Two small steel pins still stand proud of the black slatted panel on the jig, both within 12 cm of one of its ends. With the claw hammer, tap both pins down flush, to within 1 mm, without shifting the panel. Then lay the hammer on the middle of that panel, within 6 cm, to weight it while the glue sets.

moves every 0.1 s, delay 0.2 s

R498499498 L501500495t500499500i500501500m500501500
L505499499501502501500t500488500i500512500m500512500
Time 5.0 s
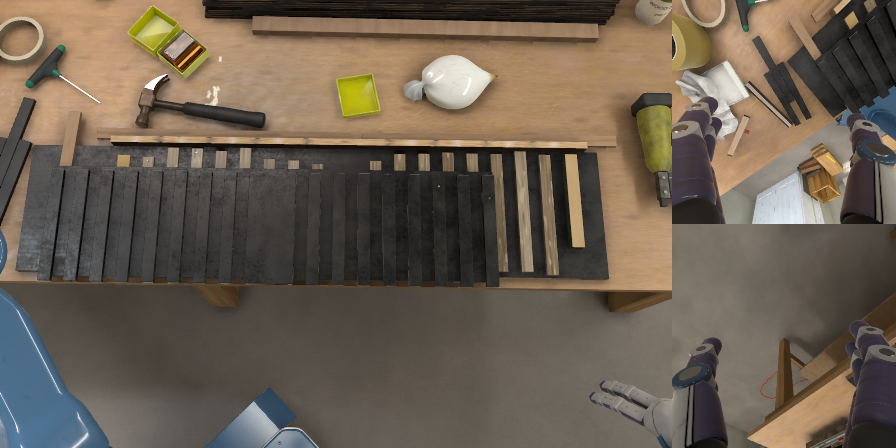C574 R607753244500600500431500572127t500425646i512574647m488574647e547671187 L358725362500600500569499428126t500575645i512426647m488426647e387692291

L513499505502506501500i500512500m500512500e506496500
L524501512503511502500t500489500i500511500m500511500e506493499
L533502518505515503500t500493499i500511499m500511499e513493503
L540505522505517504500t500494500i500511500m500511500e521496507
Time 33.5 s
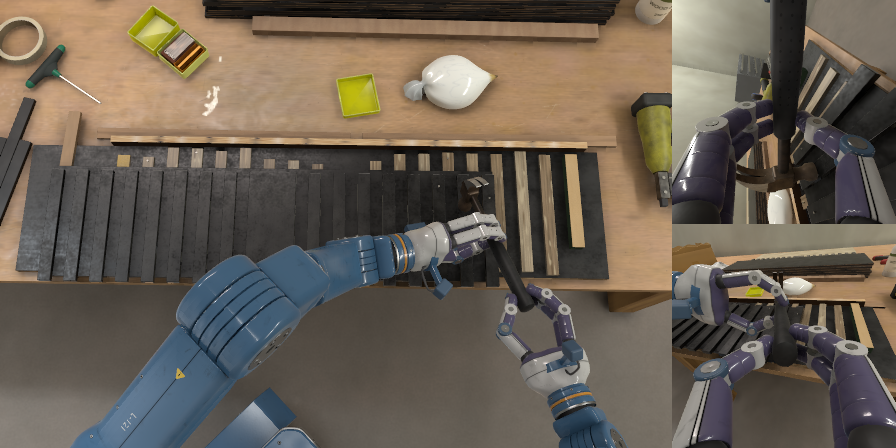C574 R570755292475529592597505524013t500483644i512513646m488513646e542676196 L560760317593529523477593473018t500519645i512483646m488484646e470674271

R524468506506500500500 L525460506506500500500
R525469506506500500500 L525462506506500499500
R521474506505501500500 L521467506505500499500
R514481504504501499500 L514475504504500499500
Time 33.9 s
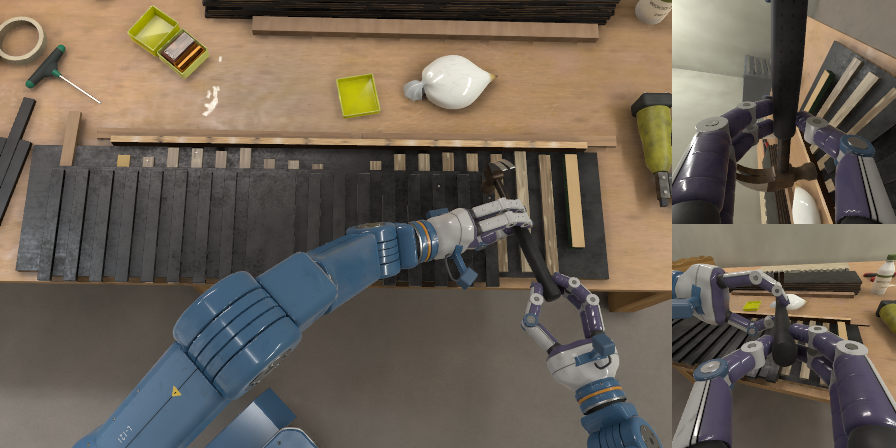C574 R578743294475524594597504525013t500483644i512513646m488513646e544675193 L569747320593528524477595479017t500519645i512484646m488485646e471670266

R506489501 L506485501
L501493498
hold
hold
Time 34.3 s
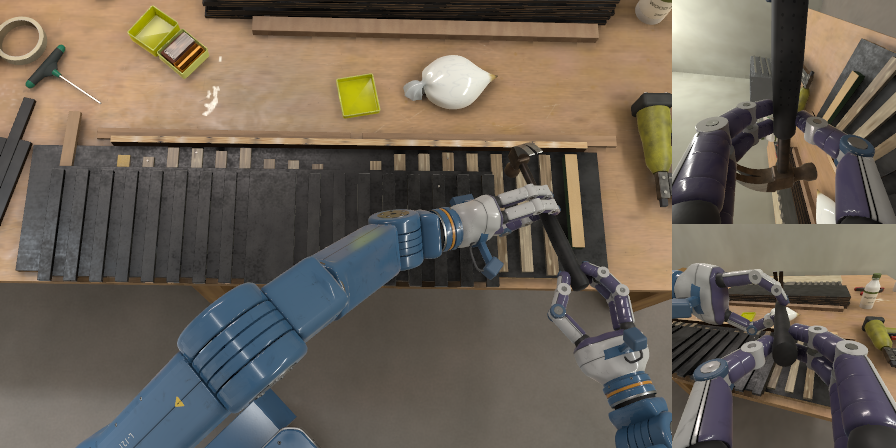C574 R584737296476520595597502525013t500483644i512513646m488513646e548676191 L574740322593526526478596483017t500519645i512484646m488485646e472669262

R487566488500500501500 L487565487
R479611481 L479609479500500500500
R496540495 L495542493499500502500
R517427514 L519424514
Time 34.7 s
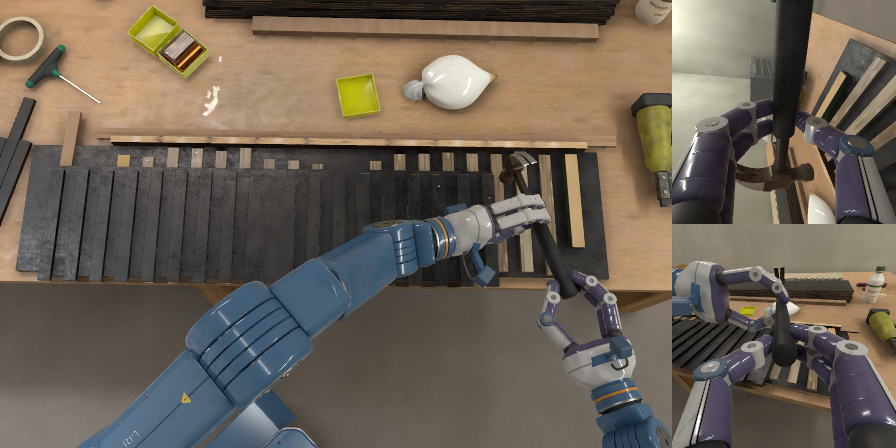C574 R580753293475520595597502525013t500483644i512513646m488513646e549679193 L571755319593526526478596483017t500519645i512484646m488484646e474672264

R513405511 L514406510
R500450499 L499448499
L498492498
hold
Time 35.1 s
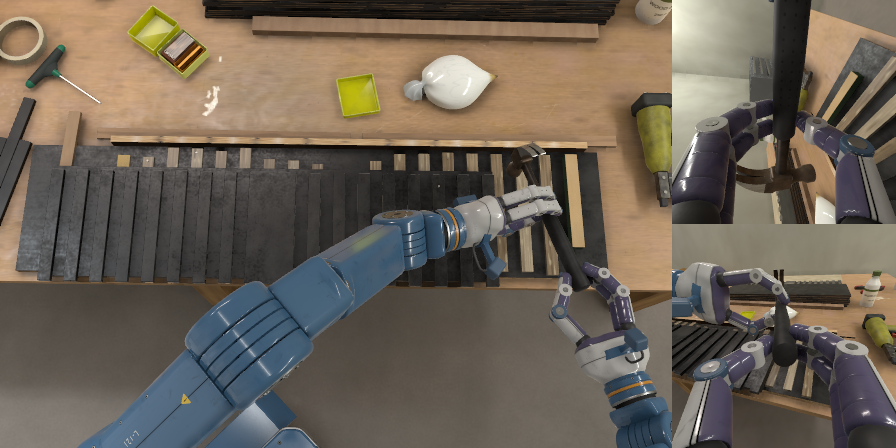C574 R584737295475520595597502525013t500483644i512513646m488513646e549678192 L575740321593527525477596483017t500519645i512484646m488485646e474671263

L502502501
hold
hold
L497496496
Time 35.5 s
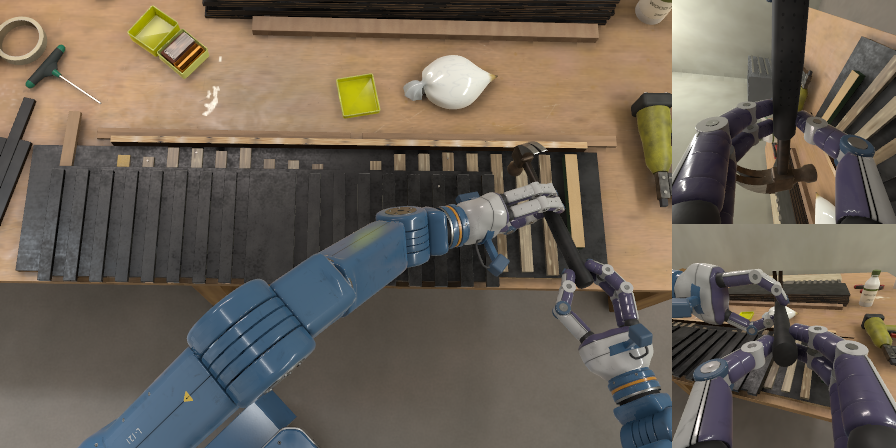C574 R586738297475520595597503525013t500483644i512513646m488513646e549678192 L576741323593527525476596483017t500519645i512484646m488485646e473670263

hold
hold
hold
hold
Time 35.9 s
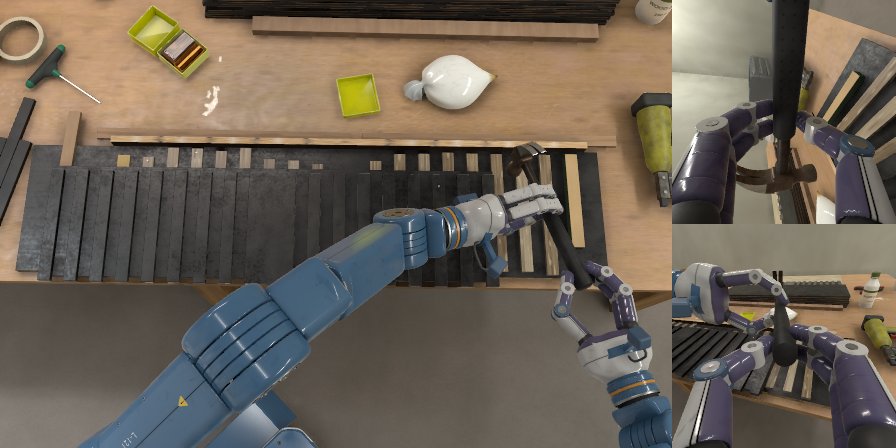C574 R585738296475520595597503525013t500483644i512513646m488513646e549677191 L576740322593527525477596483017t500519645i512484646m488485646e473670262

hold
hold
hold
hold
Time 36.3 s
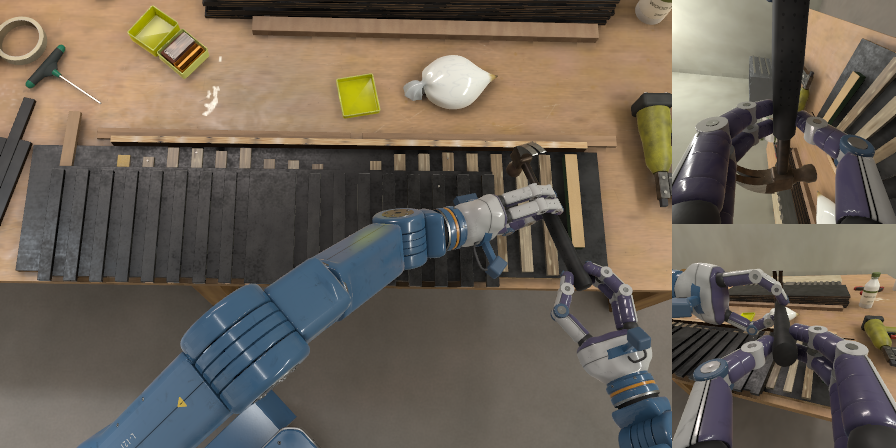C574 R585737296475520595597503525013t500483644i512513646m488513646e549677191 L576740322593527525477596483017t500519645i512484646m488485646e473670262

hold
hold
hold
R504501506500501500500 L505500505500501499500
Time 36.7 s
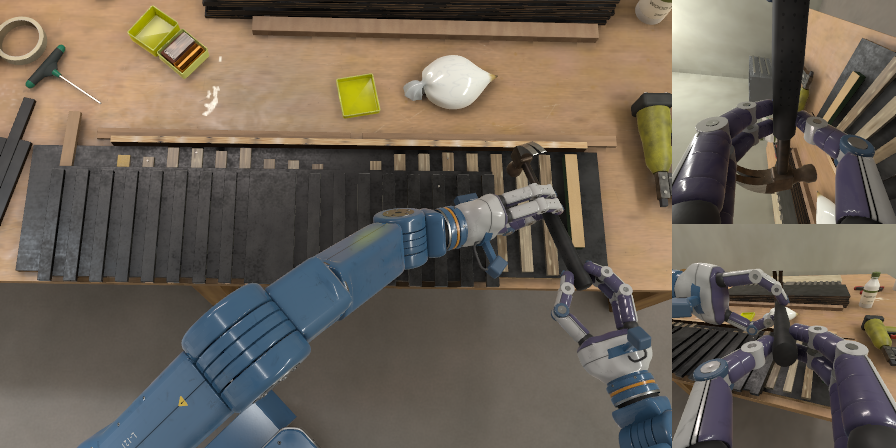C574 R585738296475520595597503525013t500483644i512513646m488513646e549677191 L576740322593527525477596483017t500519645i512484646m488485646e473670262

R508502511499501499500 L510503511
R506503509499501499500t500521491m500480490 L507503509
R498511499 L498511499
R477562477 L477560476500501499500
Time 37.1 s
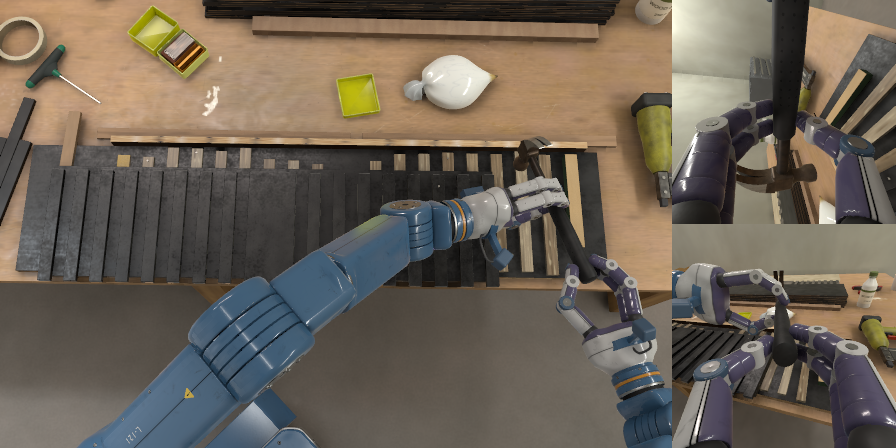C574 R587738299476520595597503524013t500483644i512513646m488513646e550680193 L578741325593526525477596483017t500519645i512484646m488485646e474673265

R462598462 L463598461
R484525485 L484525483
R515424516 L516422515500500500500
R523408523 L523408523
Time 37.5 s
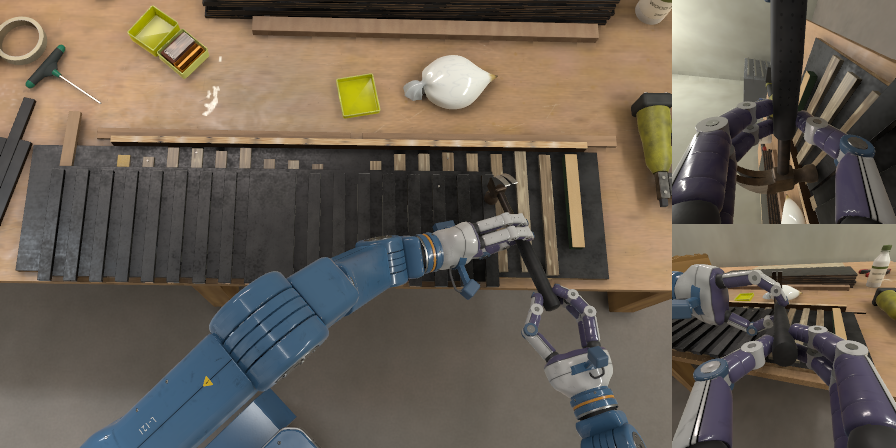C574 R579764291477522595597503523013t500483644i512513646m488513646e552687196 L570766317594525524478596483017t500517645i512483646m488483647e478682269

R512457513 L512454513
R507497507 L506496506
hold
hold
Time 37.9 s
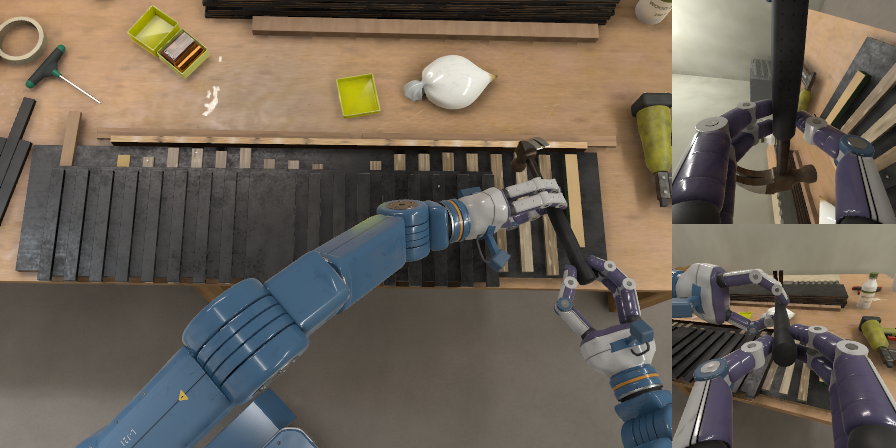C574 R586737298476521595597502524013t500483644i512513646m488512646e549680193 L577740324594526524478596483017t500518645i512484646m488485646e474673266

L496494495
R491505492 L492503491
R476558476 L477557475
R461602462 L462602461
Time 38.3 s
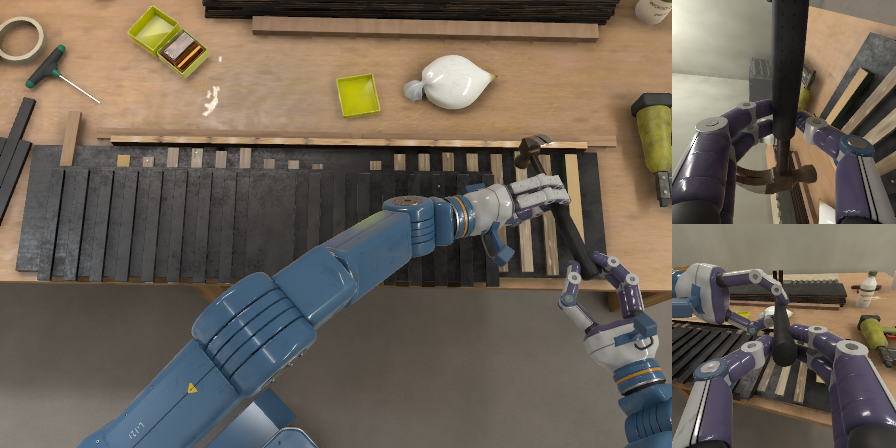C574 R588739300476521595597502524013t500483644i512513646m488512646e550681193 L579742326594526524478596483017t500518645i512484646m488485646e474674266

R481531482500501500500 L481531481500500500500
R512426513 L513423512
R523405524t500523489i500482492m500482492 L524405523t500477489m500522490
R516457517 L516454516m500519491
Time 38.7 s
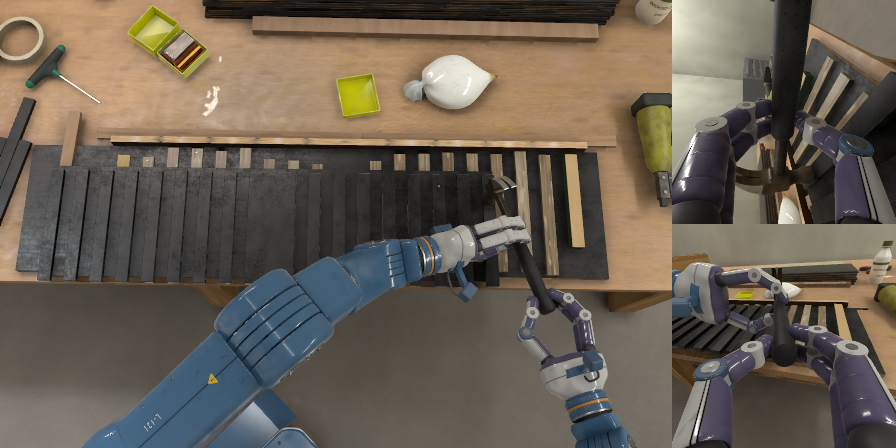C574 R581756293477520595597503523013t500483644i512513646m488513646e551686195 L572759319594526524478596482016t500518645i512483646m488485646e478681268

R511498511 L510499510
hold
hold
hold
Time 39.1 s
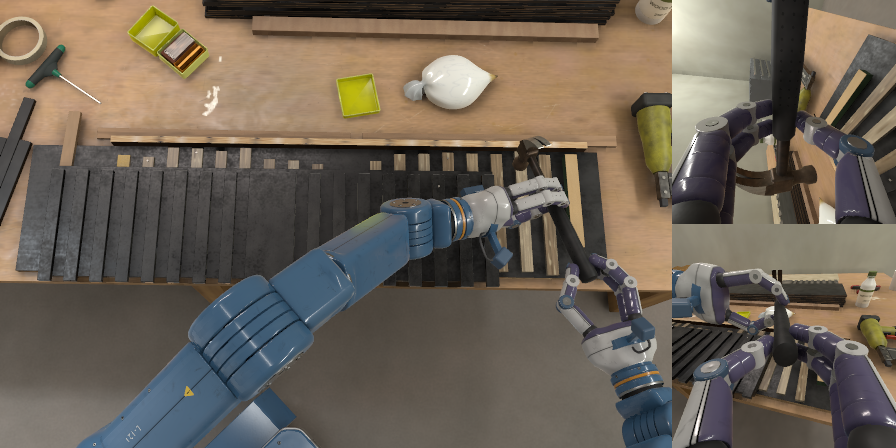C574 R587738299477521595597502523013t500483644i512513646m488513646e550681193 L579741325594526524478596483016t500518645i512484646m488485646e474674266

R473557474 L473555473
R459602461500501500500 L460601460500501500500
R482531483 L482534482
R515425516t500522490i500480491m500481491 L517422515
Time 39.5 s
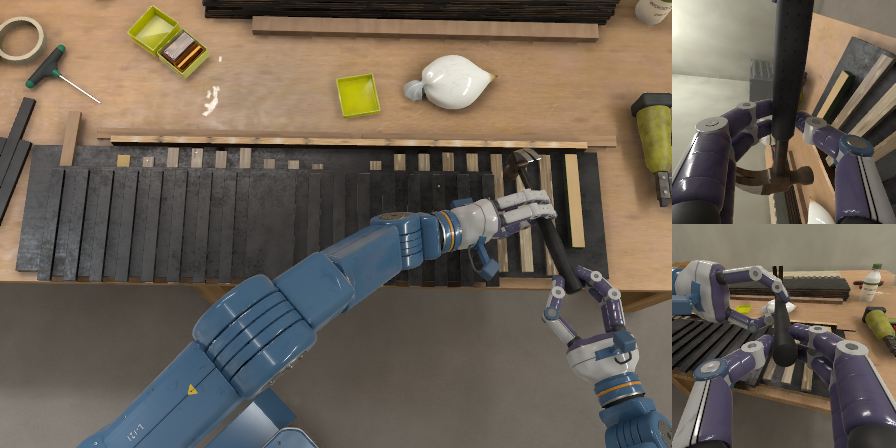C574 R582753293477521595597502523013t500483644i512513646m488513646e550682194 L573756320594526524477596483016t500518645i512484646m488485646e476676267

R522410523 L523410522
R514460514 L514458514
R509500509 L508501508
hold
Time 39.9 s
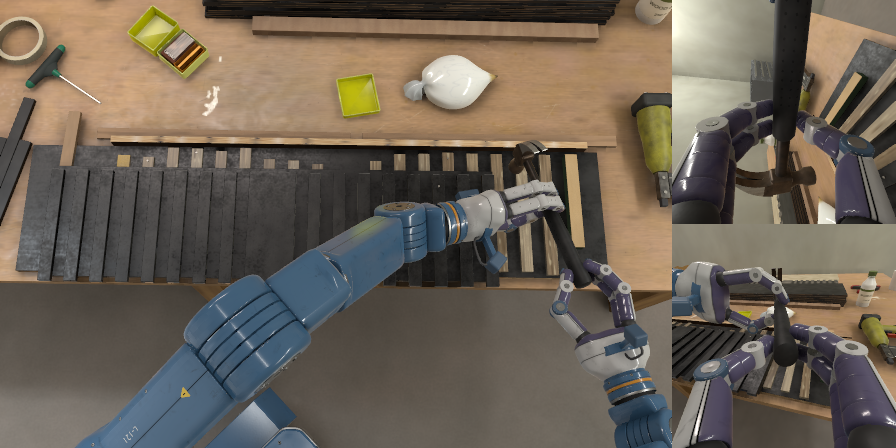C574 R585737297478521595597501523013t500484644i512514646m488513647e548678192 L577740323594526523478596483016t500518645i512485646m488486646e473672265

hold
hold
R472557473501501500500 L474555472501501500500
R458602460500502501500 L461600459
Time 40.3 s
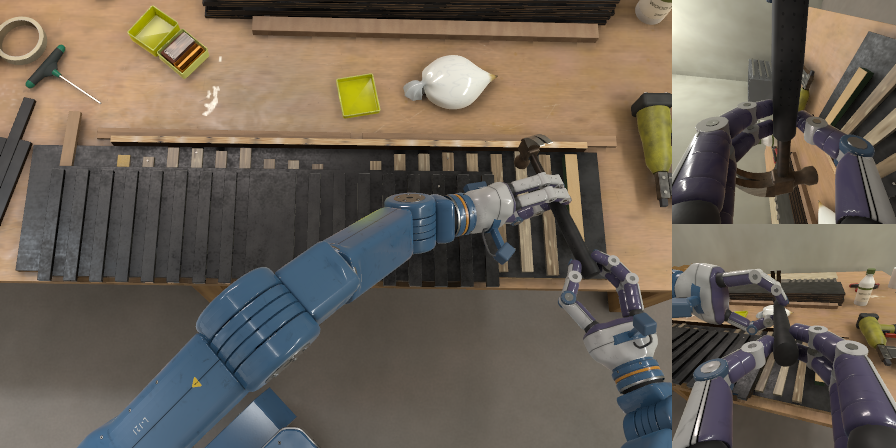C574 R589739300478521595597502522013t500484644i512513646m488513647e549681193 L580742327594526523477596482016t500518645i512484646m488486646e474675267

R481532482 L482535481500501501500
R515424516 L517422515
R523408524 L523408523
R513463514 L512461513
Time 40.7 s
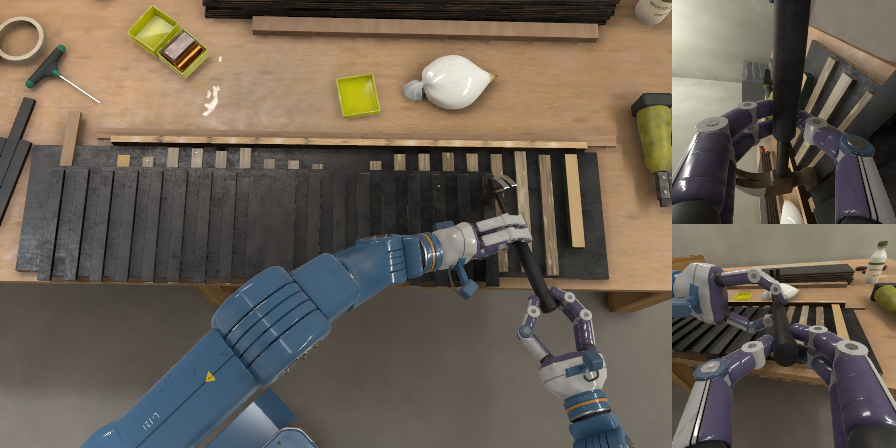C574 R580761292479521596598504520013t500484644i512513646m488513647e550685195 L571763318594527522476596483016t500518645i512485646m488485646e477680268

R509500510 L509500509
R507508507t500521491i500479490
hold
L495493494
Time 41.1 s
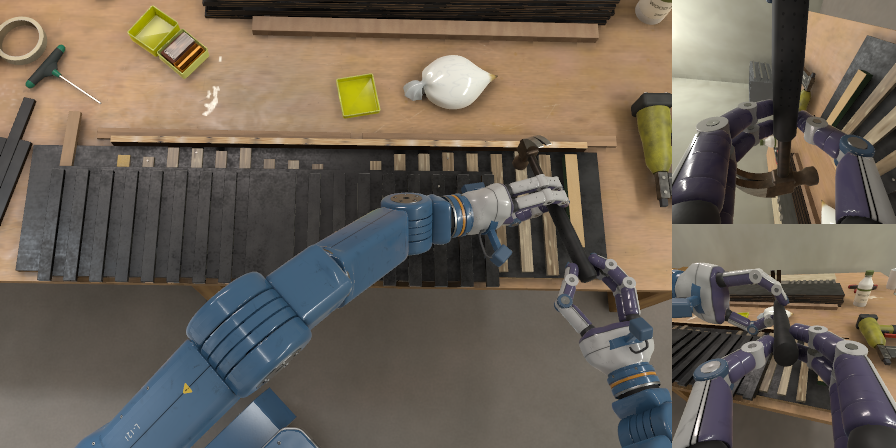C574 R588739300479521595598503521013t500484644i512513647m488513646e549680193 L580742326594527521476596483016t500519645i512485645m488486646e474675267

R495495495 L495493494
R500501501 L500500500
R501516503500500500500 L501515502
R480559483 L481558481
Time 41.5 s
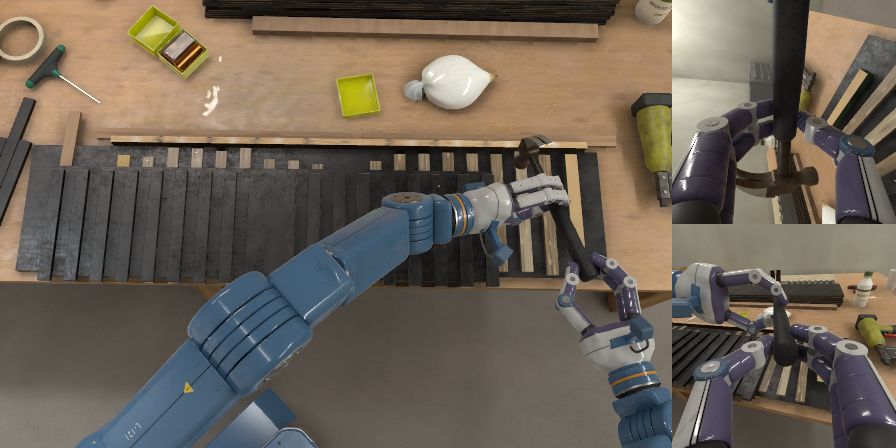C574 R587738299479521596598503521013t500483644i512513647m488513646e549680193 L579741326594526522477596484016t500519645i512485645m488486646e474675267

R455599458501500500500 L456598456
R465538466 L464538465t500474488i500516494m500517493
R497428497 L498426496
R522399522t500523489i500481491 L523402521t500477488i500518493m500520491
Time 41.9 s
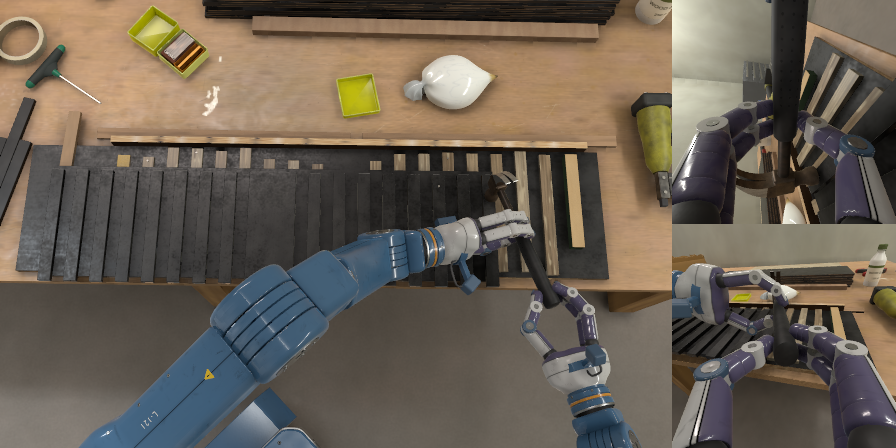C574 R581760293479521596598503521013t500483644i512513647m488513646e551687196 L572763320594527522477596483016t500519645i512485645m488486645e478682270

R529452530 L530449529t500475488i500517493m500517492
R526501527 L525502525
R517512517 L516512516
hold
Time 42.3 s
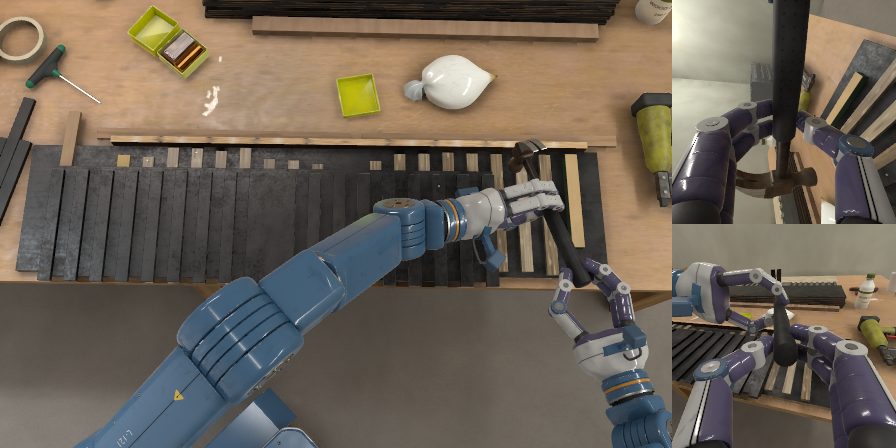C574 R586738299478520596598502522013t500484644i512513646m488513646e548679193 L578741325594526521477596484015t500518645i512485646m488486646e473673266

hold
R483498489499501499500 L484497488500500499500
R478510488496501500500 L479512486497500500500
R472518486495501501500 L473523485495500501500
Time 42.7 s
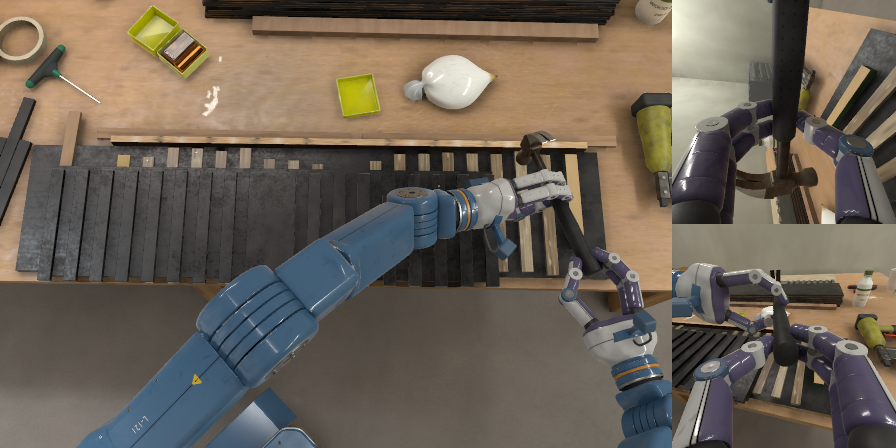C574 R589740301479520596598502521013t500484644i512513646m488513646e550683195 L580743328594526522477596484015t500518645i512485646m488486646e475677269

R466518483494501501500 L468523482494501501500
R462516480494501500500 L464521478494501500500
R465515480495500500500 L466519479495501500500
R475516486496500501500 L476519485
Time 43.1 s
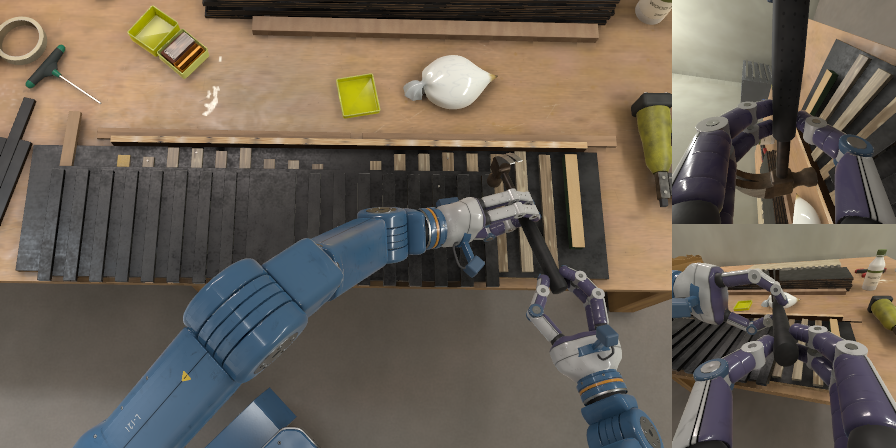C574 R578748296480527594598505519013t500484644i512513646m488513646e544677195 L569752322594529519476594477015t500518645i512485646m488486646e472674269

R487515494 L489516493498500500500
R495513498499500500500 L496513497499500500500
R497510498 L498509497
R497504498
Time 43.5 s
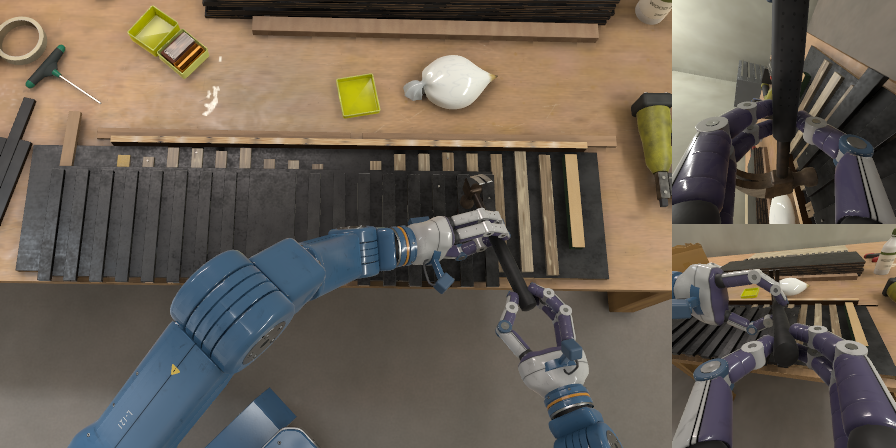C574 R569753292480531593598506519013t500484644i512513646m488513646e539674196 L561759318594529518476593473015t500518645i512485646m488486646e469674272

hold
hold
hold
L499499498t500481492i500513496m500513495
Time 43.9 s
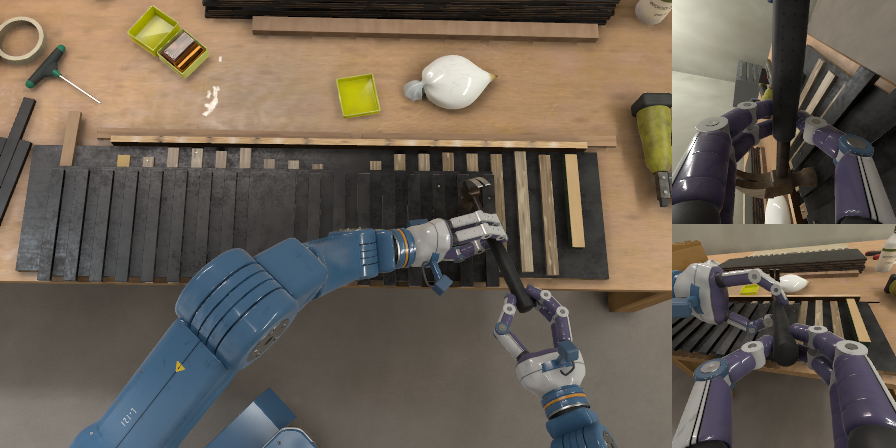C574 R569756291480532593598506519013t500484644i512513646m488513646e540675197 L561762317594530518476593472015t500518645i512485646m488486646e470676273

Lt500493498i500505499m500505499
L498499498t500501500i500499500m500499500
Lt500503500i500497500m500497500
R498499499 Lt500504499i500496499m500496499
hold
Lt500502500i500498500
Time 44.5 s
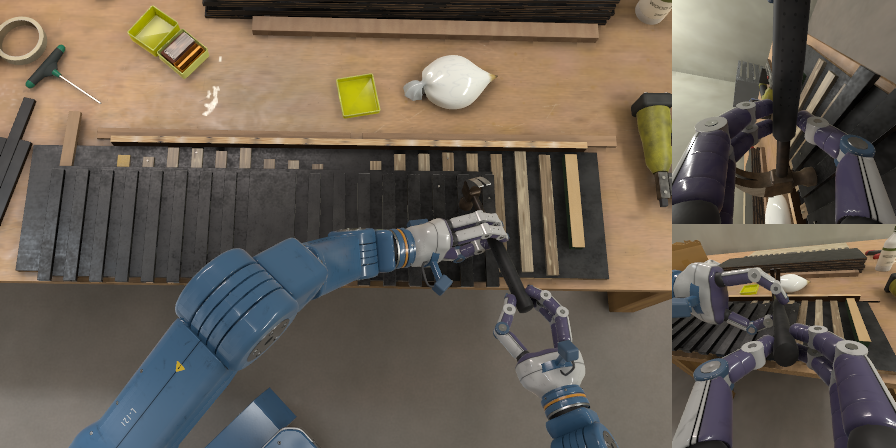C574 R569756291480532593598506519013t500484644i512513646m488513646e540675197 L561762317594529518476593473020t500520646i512483646m488484646e470676273

Li500498501m500497501
Li500498501m500497501
Rt500521490i500479490
Li500499500
L497498497501499499500i500499500m500499500
L495497497501497498500
L495497496502496497500
